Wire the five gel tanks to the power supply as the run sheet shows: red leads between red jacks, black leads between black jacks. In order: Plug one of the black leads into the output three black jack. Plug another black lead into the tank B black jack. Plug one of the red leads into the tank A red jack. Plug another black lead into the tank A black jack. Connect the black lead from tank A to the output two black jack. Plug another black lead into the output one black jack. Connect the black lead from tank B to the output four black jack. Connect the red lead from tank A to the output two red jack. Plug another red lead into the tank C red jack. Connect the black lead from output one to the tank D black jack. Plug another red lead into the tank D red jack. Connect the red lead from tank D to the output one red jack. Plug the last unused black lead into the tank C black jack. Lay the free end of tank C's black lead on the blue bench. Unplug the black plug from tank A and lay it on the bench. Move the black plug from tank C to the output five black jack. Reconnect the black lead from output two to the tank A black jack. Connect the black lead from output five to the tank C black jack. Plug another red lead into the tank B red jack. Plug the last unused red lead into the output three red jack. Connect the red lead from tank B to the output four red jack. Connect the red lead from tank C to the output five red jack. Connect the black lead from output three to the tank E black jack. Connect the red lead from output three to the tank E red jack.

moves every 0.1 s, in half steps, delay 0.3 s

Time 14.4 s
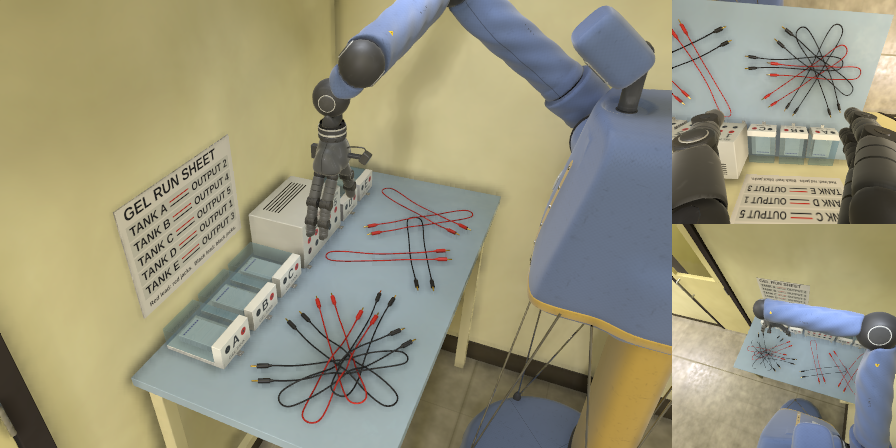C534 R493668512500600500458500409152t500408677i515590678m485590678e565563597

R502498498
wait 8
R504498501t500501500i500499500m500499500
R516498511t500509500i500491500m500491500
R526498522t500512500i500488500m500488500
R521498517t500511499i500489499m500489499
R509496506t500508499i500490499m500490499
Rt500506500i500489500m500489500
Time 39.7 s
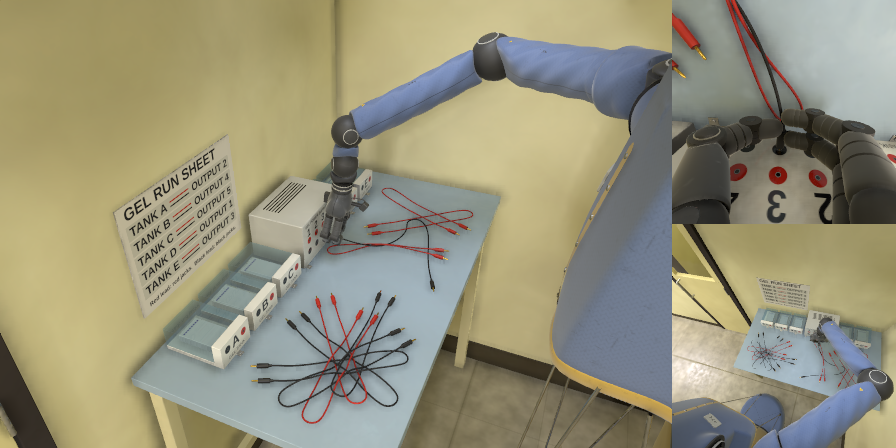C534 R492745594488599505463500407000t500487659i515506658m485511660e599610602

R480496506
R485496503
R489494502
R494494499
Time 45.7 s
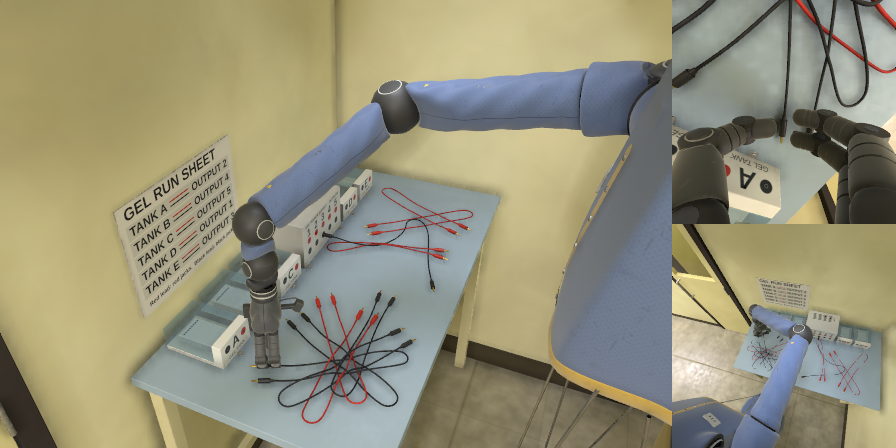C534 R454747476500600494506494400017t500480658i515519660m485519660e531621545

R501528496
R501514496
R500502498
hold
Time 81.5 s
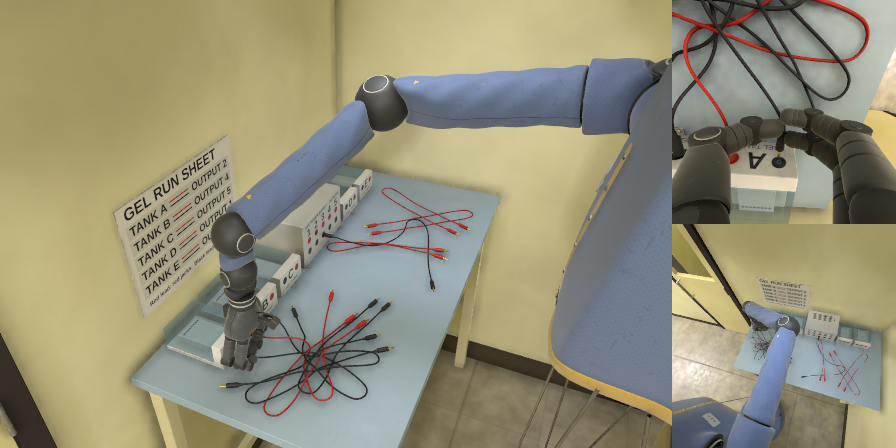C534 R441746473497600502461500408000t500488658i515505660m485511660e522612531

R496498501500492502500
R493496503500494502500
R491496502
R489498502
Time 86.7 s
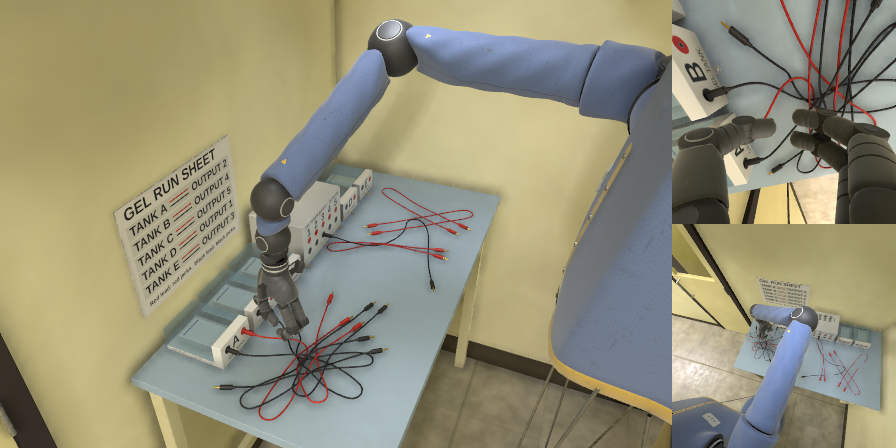C534 R460735488498600499576501435017t500479659i515519660m485519660e530587548

R506510548502424500500
R512526541502426500500e502502502
R514540533502428500500e504528511
R516558524500442500500e505554515
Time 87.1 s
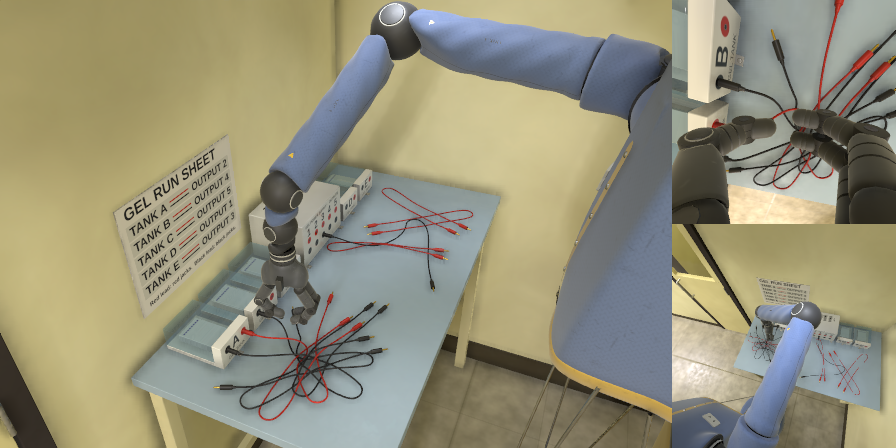C534 R463736498500600499599500489017t500479659i515519660m485519660e531578548

R512562513500464502500e511576525
R507552506502484502500e515584528
R504538501e512574519
R505524497e510552512
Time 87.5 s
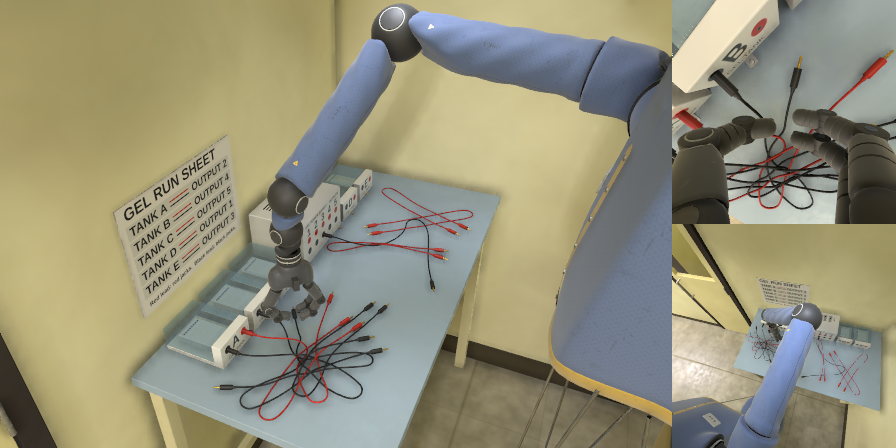C534 R466745506500600500592500540017t500479659i515519660m485519660e532582550

hold
R503500496500500500500
hold
Rt500502500i500499500m500499500
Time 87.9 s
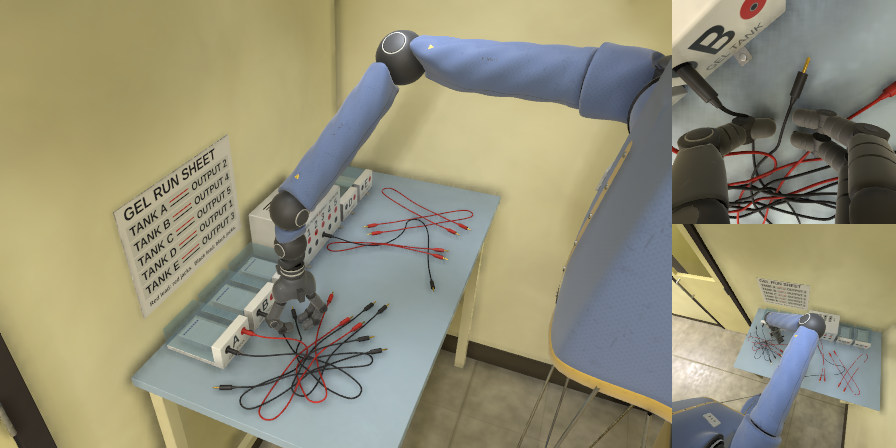C534 R467755508500600500588500547017t500479659i515519660m485519660e535596555

Rt500506500i500495500m500495500
hold
Rt500505500i500495500m500495500
Rt500504500i500495500m500495500
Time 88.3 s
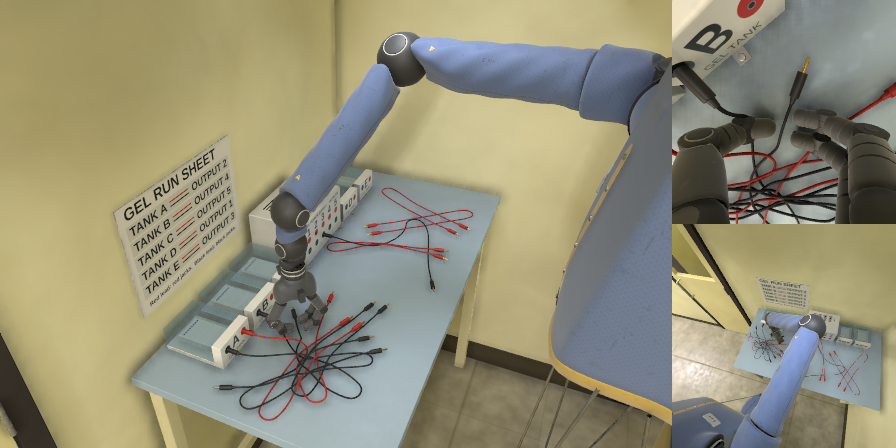C534 R467755507499600500588501547017t500479659i515519660m485519660e535596556

Rt500504500i500495500m500495500
Rt500504500i500494500m500495500
R501500496t500504500i500494500m500495500
Rt500505499i500494499m500495499
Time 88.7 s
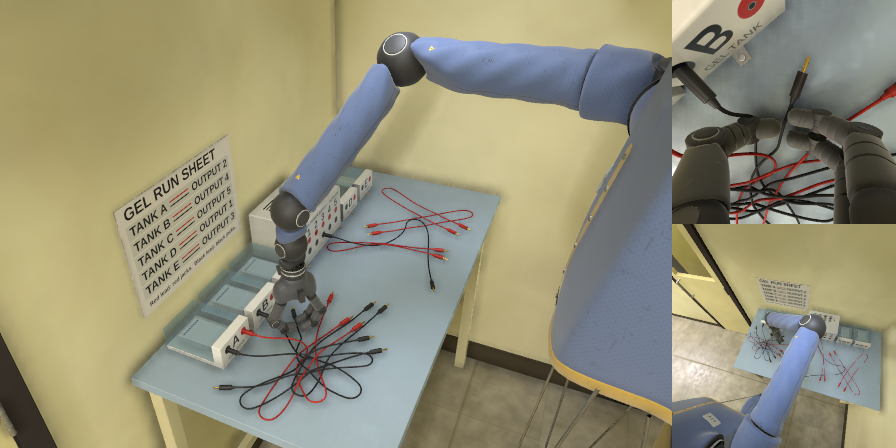C534 R467755507499600500588501547005t500485659i515513660m485513660e535596556

R510498490t500505499i500495499m500495499
R527498479500500498500t500502499m500496500
R535500470t500502498m500498499
R535498468t500505496i500496497m500497498
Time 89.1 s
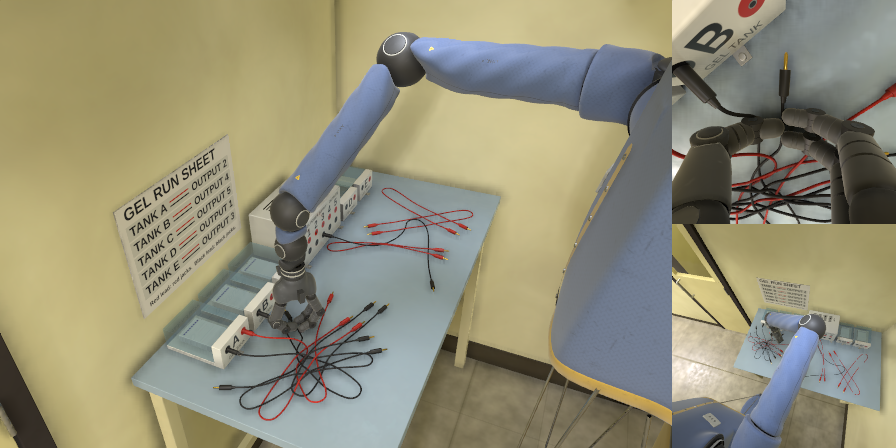C534 R467755507499600500588501547000t500489660i515506661m485507660e535596555

R527498477t500507496i500495497m500497498
Rm500497498
hold
hold
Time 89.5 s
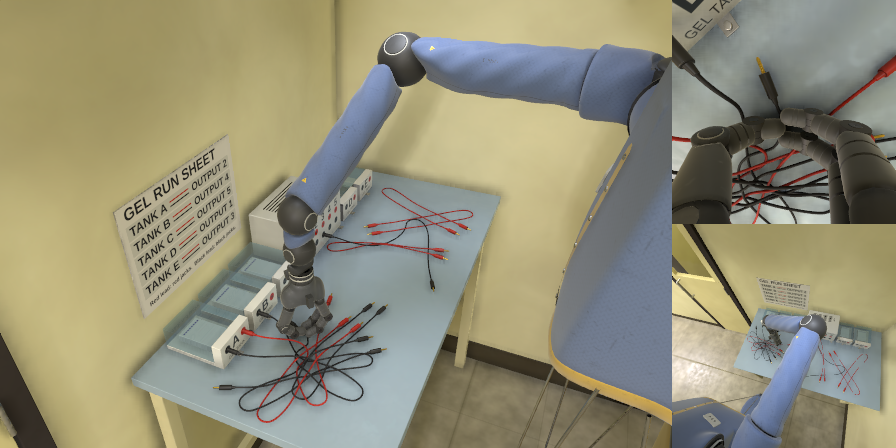C534 R473755502500600500588500547000t500490659i515505660m485504659e536597556

hold
Rm500498499
Rt500502498i500499498m500502500
Rt500494499i500507499m500509501
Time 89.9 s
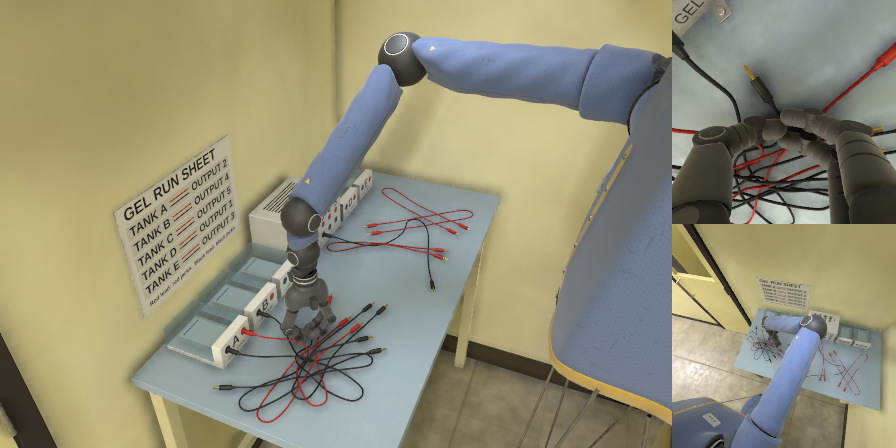C534 R475755501500600500588500547000t500491659i515505660m485503659e536597556

Rt500489500i500513500m500511501
Rt500489501i500513501m500511501
Rm500509501
hold
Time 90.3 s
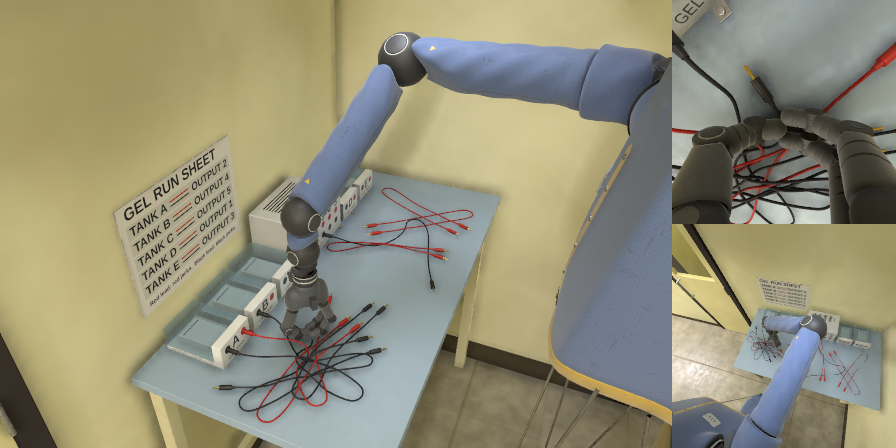C534 R475755501500600500588500547000t500491658i515506659m485506659e536597556

Ri500501500
hold
hold
R500496498
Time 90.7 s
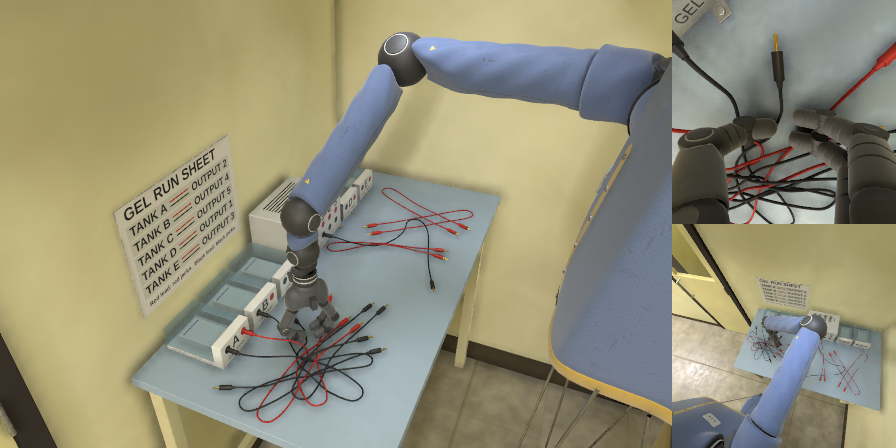C534 R475755501500600500588500547015t500480659i515519660m485517660e536597556

R500484498e505510507
R501470496e518514522
R503464496e514508519
R500466498e505492507
R498476498
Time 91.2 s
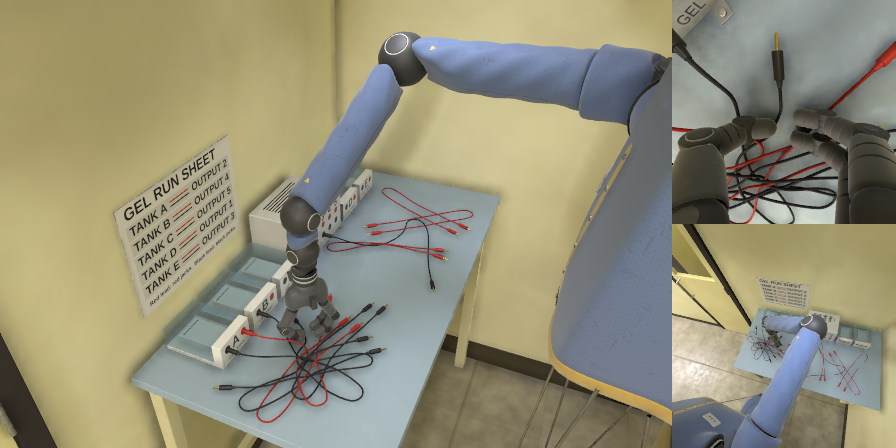C534 R475754501500600500588500547017t500480659i515519660m485518660e536597557

hold
hold
hold
hold
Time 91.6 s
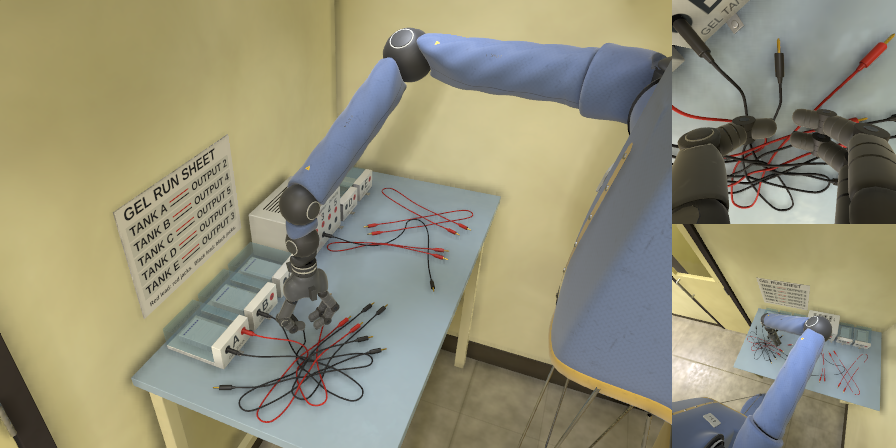C534 R475747501500600500588500547017t500480659i515519660m485519660e539595560

hold
hold
R502496498
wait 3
R495496505502522498500
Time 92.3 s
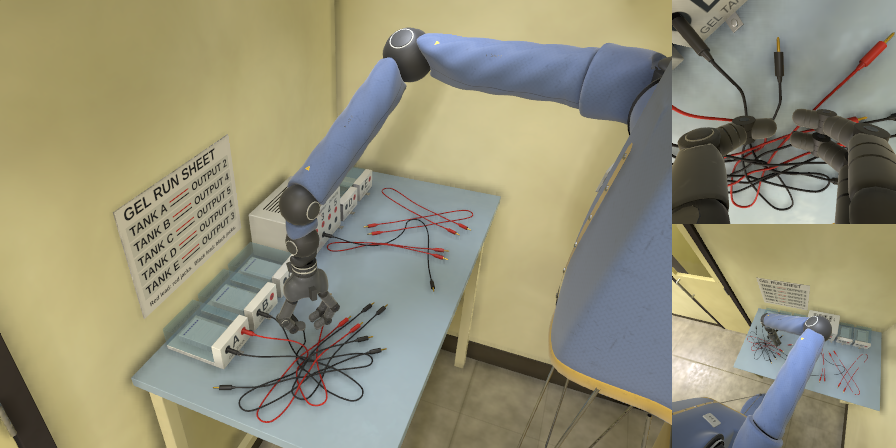C534 R475747501500600500588500547017t500480659i515519660m485519660e539595560

R490492510503544496500
R492492511501558496500
R494494509501568496500
R495496505501572496500
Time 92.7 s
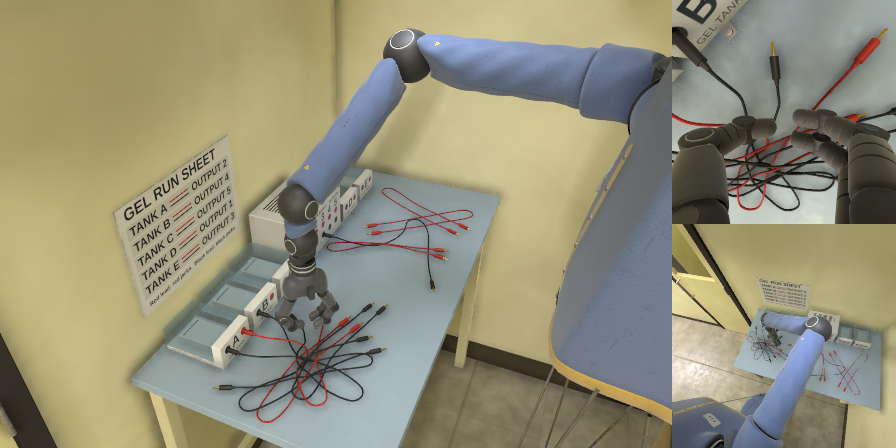C534 R474747502501600500593499536017t500480659i515519660m485519660e539596561

R493496503501572496500e505530503
R495494503501570496500
R495496503501572496500
R497498505499572496500
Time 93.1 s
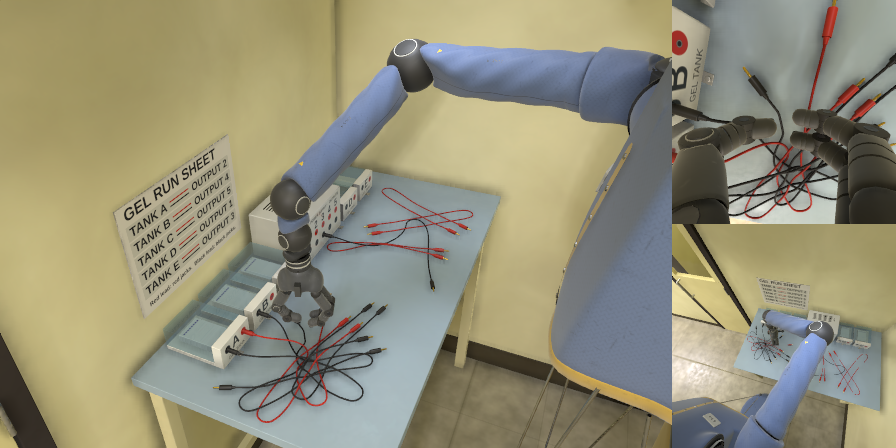C534 R473746504504600499599496484017t500480659i515519660m485519660e541602563

R497494504499572496500
R497496504498572498500
R495496503496572497500e521530517
R495496503496572497500
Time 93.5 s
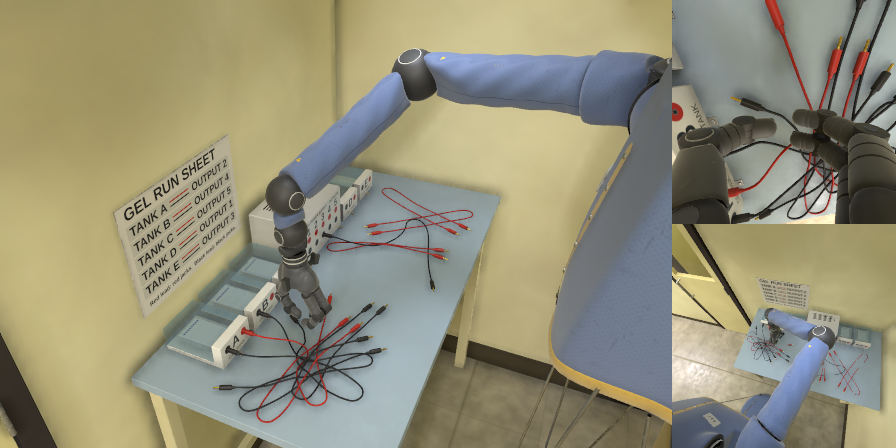C534 R472746506506600495575492434017t500480659i515519660m485519660e545609566

R495494505496572497500
R499496504496572499500
R499496504498570500500
R497496504496572499500e529530518
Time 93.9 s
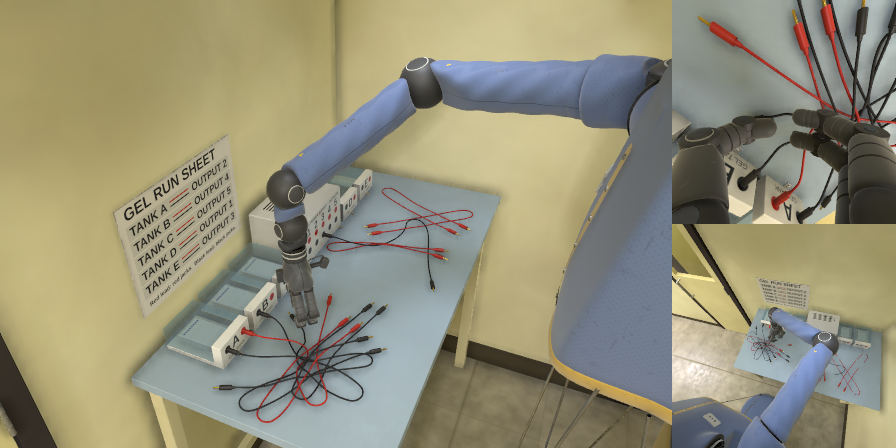C534 R470745507504599490528489404017t500480659i515519660m485519660e550615570

R495496503496572501500
R497496504498572502500
R498496502495572503500
R497498505495572503500e530530514
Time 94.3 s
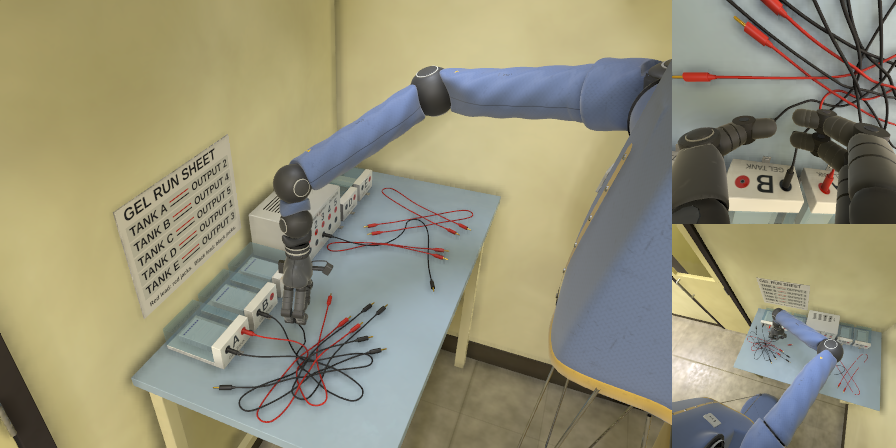C534 R470745508498599487473487405017t500480659i515519660m485519660e557622574

R497500505497570504500
R495506503499556504500
R498514502500538502500
R498510498500520502500
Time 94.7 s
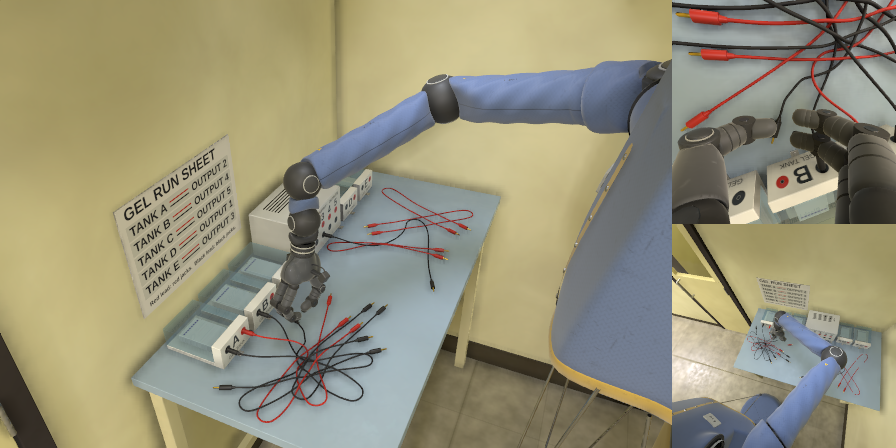C534 R468744510489599487426483434017t500480659i515519660m485519660e564629578

hold
R500496498500500500500
hold
hold
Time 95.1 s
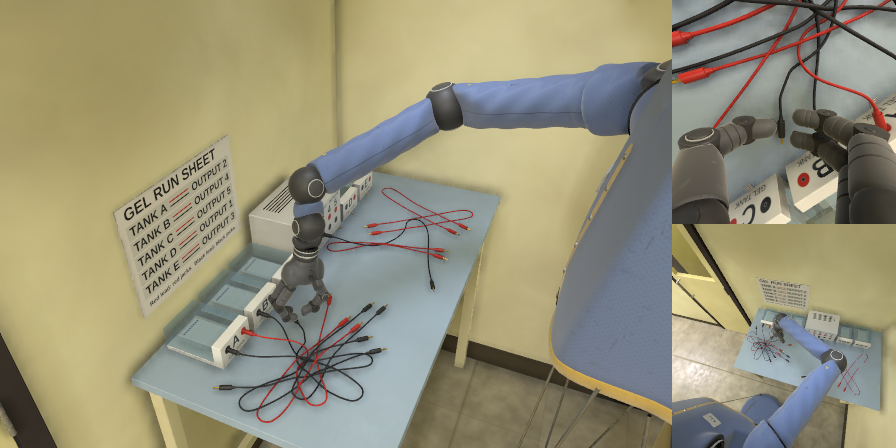C534 R468747511485598490413482455017t500480659i515519660m485519660e567634579

hold
R500516498
R498534498502498500500
R499536496
R501528496
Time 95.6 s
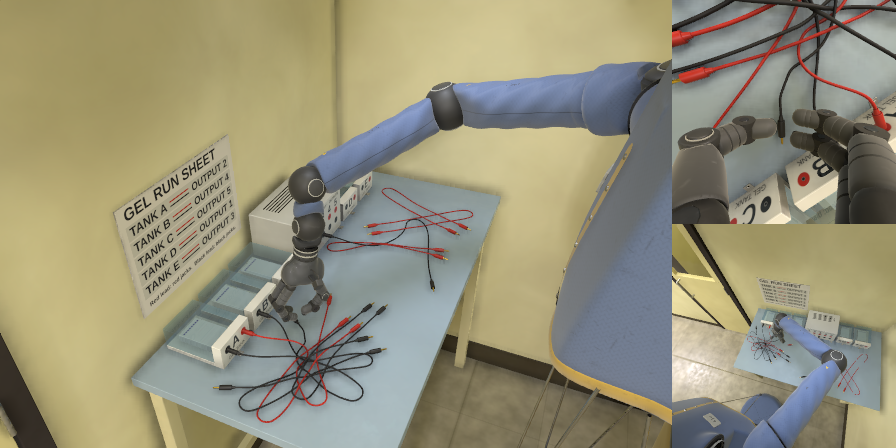C534 R468747511485598490413482455017t500480659i515519660m485519660e567634579

R502514498
hold
hold
hold
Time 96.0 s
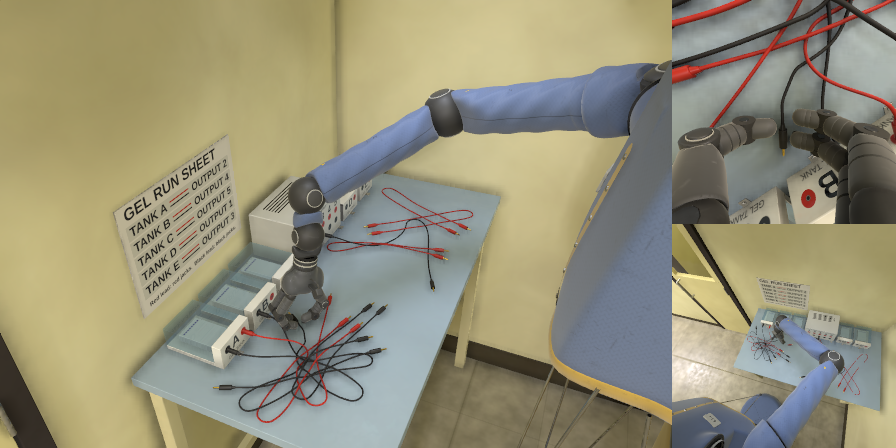C534 R467755510485598491413482454017t500480659i515519660m485519660e567638577

hold
R498502500
R498504502t500499501
Rt500498501e498498500
hold
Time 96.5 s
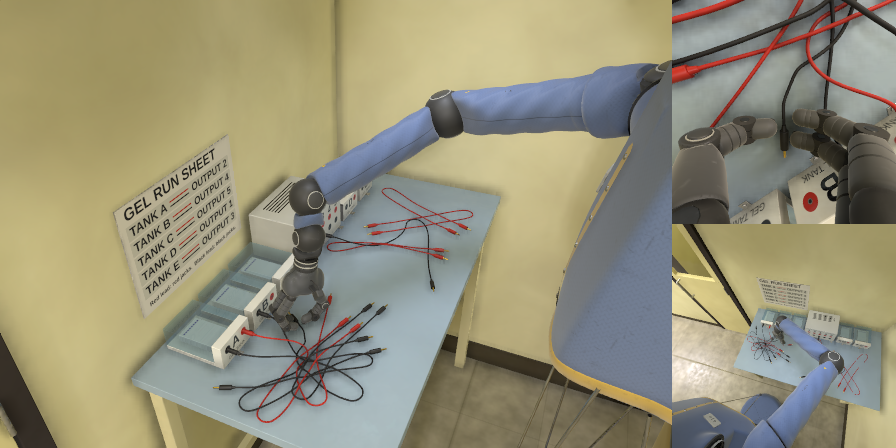C534 R467755511485598491413482454016t500480658i515519660m485519660e567638577

hold
Rt500498502
Rt500502502i500495500m500496500
Rt500504501m500495500
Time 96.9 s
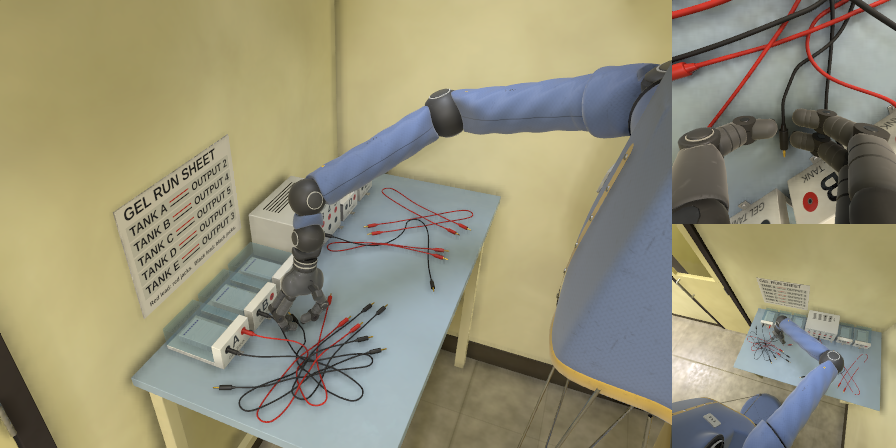C534 R467755511485598491413482454016t500480657i515519660m485519660e566638576

Ri500495500m500495500
Rt500503501i500495500m500495500
Rt500503501i500495500m500501500
Rt500498501i500495500m500501500
Ri500494500
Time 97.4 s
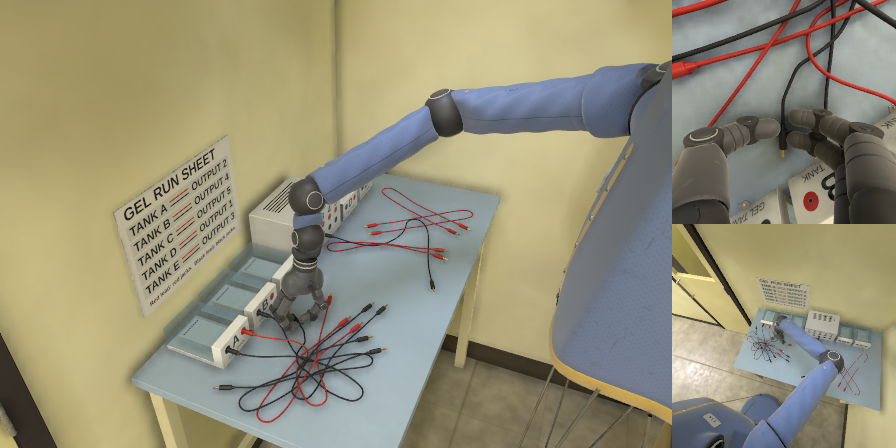C534 R467755511485598491413482454007t500484658i515514660m485514660e566638577

Ri500495500
Ri500494500
Rt500501500i500499499m500498499
Rt500504499i500498497m500496498
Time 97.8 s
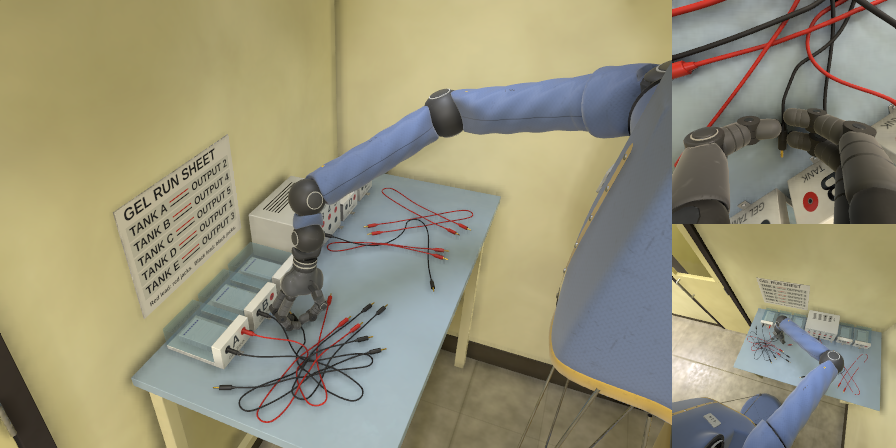C534 R467755511485598491413482454004t500485658i515508661m485515660e566638577

hold
R503498496t500504499i500497498m500495498
R503486496t500504498
R501470496t500505498
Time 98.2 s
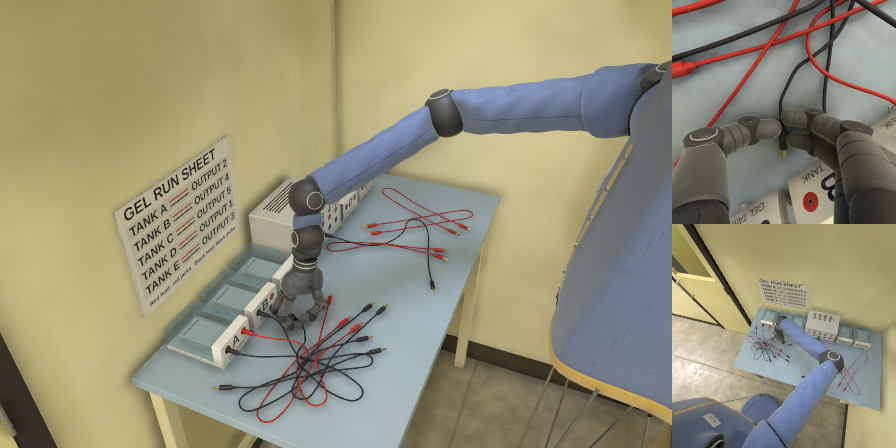C534 R467755511485598491413482454002t500485657i515506660m485514660e566638577

R500458498i500497498m500495498
R500458498
R501472496i500496498
hold
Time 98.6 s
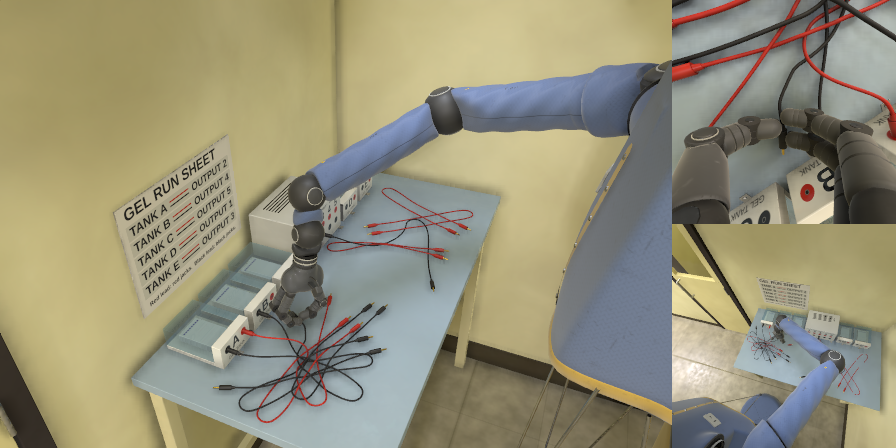C534 R467751511485598491413482454001t500486658i515505659m485513660e567636577

hold
R500498498
R503498496
R513506488503500495500
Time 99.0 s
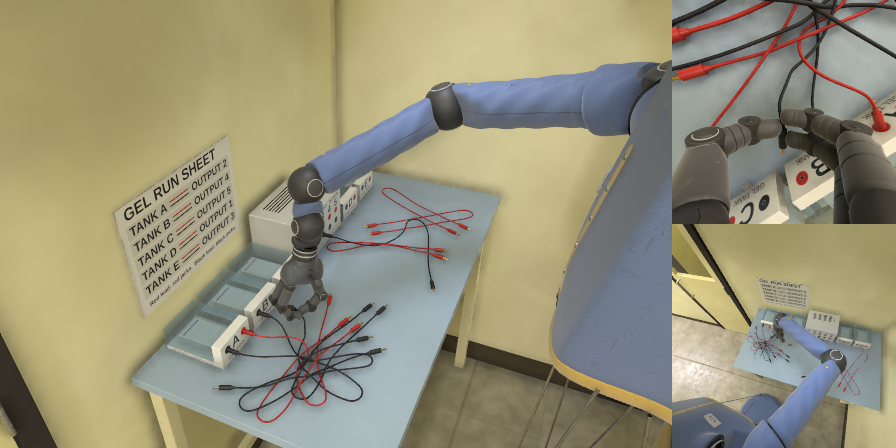C534 R467747511485598491413482454001t500486658i515505659m485513660e567634578

R522514480506498489500
R526522475512498482500e453496462
R523526476515498479500e435482450
R516524483509498484500e449480461
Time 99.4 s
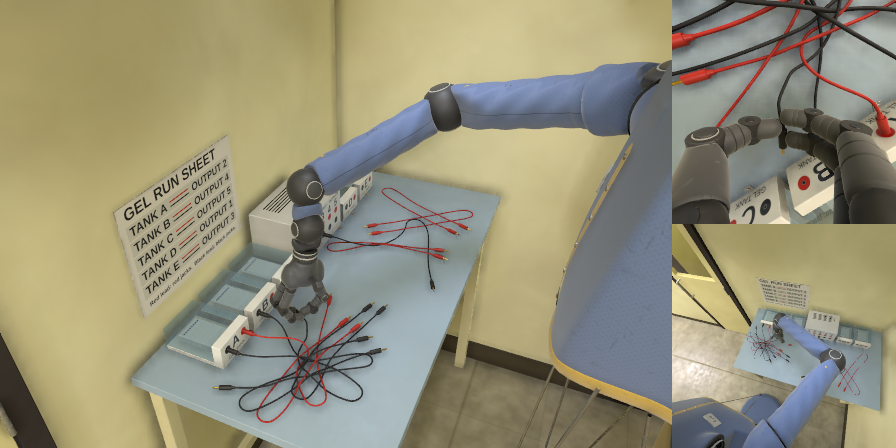C534 R469748510488599492413485453001t500486658i515505659m485513660e566634577

R507520493e472488478
R502508498502500498500
hold
hold
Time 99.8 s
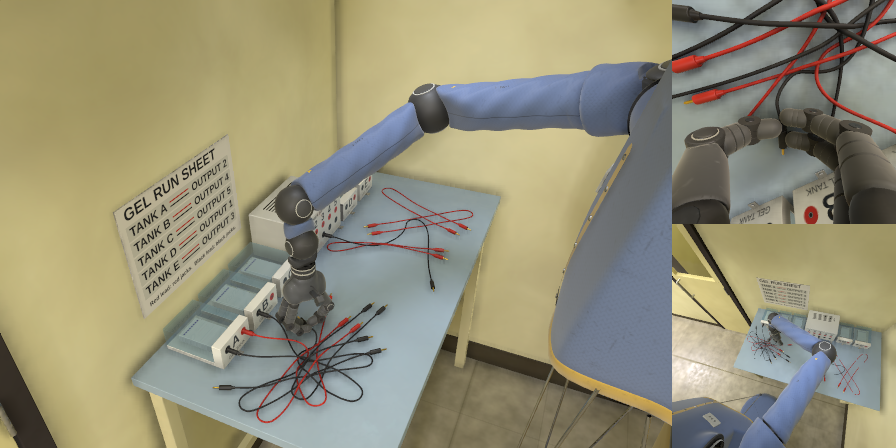C534 R473754506500600499413499451000t500486658i515504659m485513660e555632570

hold
hold
hold
R501500496
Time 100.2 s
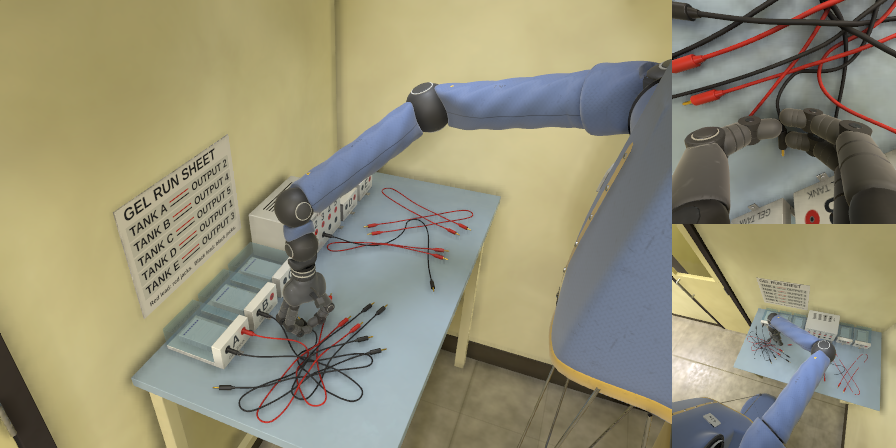C534 R473755506500600500413500451000t500486658i515504659m485513659e554631569

hold
hold
R501498496
Ri500498499m500496499
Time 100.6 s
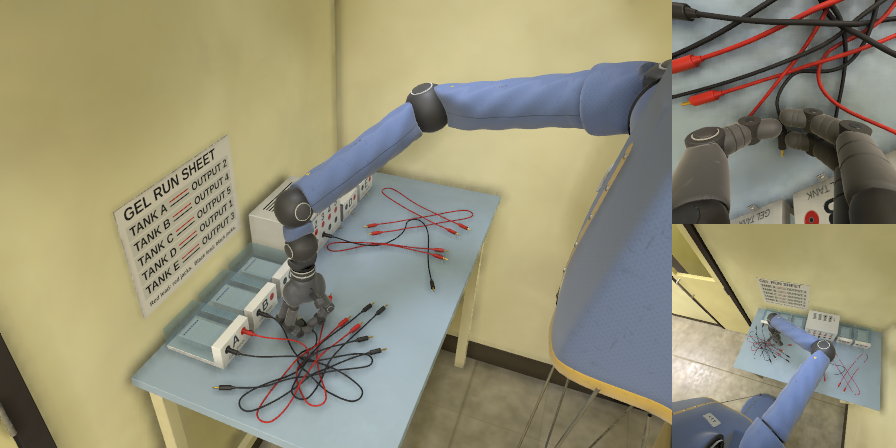C534 R473755506500600500413500451000t500486658i515504659m485512659e554631568

Rt500503499i500499500m500498500
hold
Rt500502499i500500499
Rt500500499i500504500m500501500
